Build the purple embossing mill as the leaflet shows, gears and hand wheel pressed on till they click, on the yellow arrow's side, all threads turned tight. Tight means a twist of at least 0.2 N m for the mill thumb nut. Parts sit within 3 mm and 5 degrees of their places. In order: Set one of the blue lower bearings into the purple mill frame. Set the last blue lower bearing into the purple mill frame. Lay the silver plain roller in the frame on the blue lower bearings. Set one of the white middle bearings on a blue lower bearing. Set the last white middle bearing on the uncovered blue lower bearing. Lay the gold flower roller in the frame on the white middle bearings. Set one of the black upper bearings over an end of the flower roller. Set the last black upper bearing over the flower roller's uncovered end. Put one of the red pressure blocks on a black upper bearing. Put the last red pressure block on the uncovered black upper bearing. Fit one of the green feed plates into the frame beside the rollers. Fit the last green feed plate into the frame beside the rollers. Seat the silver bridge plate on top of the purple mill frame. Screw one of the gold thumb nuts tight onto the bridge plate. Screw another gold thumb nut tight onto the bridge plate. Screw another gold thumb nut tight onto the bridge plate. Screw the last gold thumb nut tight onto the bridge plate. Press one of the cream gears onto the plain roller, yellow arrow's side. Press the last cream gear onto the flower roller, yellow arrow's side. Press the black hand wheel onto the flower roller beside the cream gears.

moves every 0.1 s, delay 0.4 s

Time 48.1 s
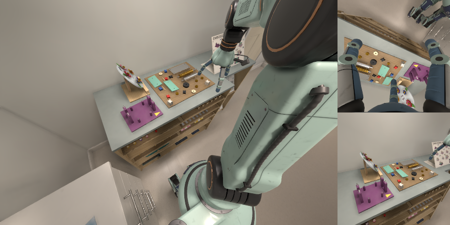C556 R558595367500600500411500454142t500418647i571541647m429541647e542510285

hold
R500496501
R499489501e500489500
R499483501e501479500
R499484502e501477501
R500493501e501486501
R501499498
R502501496
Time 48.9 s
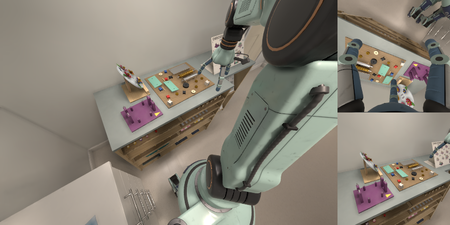C556 R558594368500600500411500454142t500418647i571541647m429541647e541511286

hold
hold
hold
R500495501
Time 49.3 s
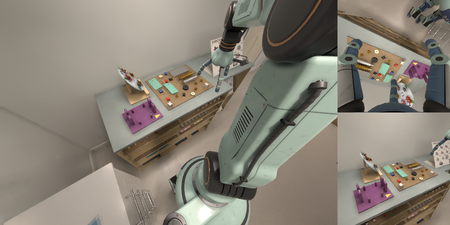C556 R558596368500600499411500454142t500418647i571541647m429541647e542509285

R500490500
hold
R500498500
hold
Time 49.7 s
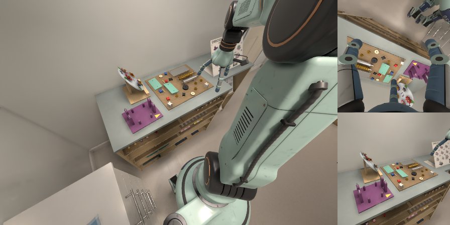C556 R558596368500600500411500454142t500418647i571541647m429541647e542509285

hold
R490505500500504500500t500505500i495497500m505497500
R479510501500508500500t500512500i490494500m510494500
R468516503500513500500t500511500i490494500m510494500
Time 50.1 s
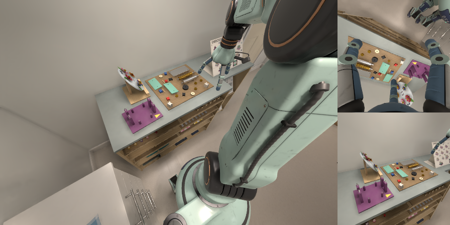C556 R558593368500600500411500454142t500418647i571541647m429541647e542509285

R460520504500517500500t500509499i491495499m509495499
R455523504500518500500t500506500i491495500m509495500
R452524504500519501500t500505500i490495500m510495500
R452524504501520501500t500506500i490494500m510494500
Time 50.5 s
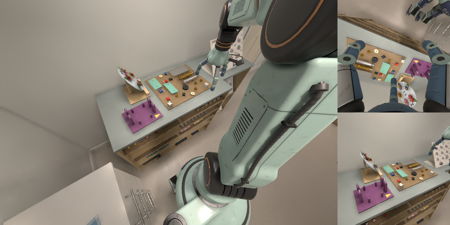C556 R552596368500600500408500462130t500427647i563536647m437536647e541509285

R451525504501520501500t500507500i490494500m510494500
R451525504500520501500t500508500i490494500m510494500
R451525505500520501500t500508500i490494500m510494500
R452524505500520501500t500508500i490494500m510494500
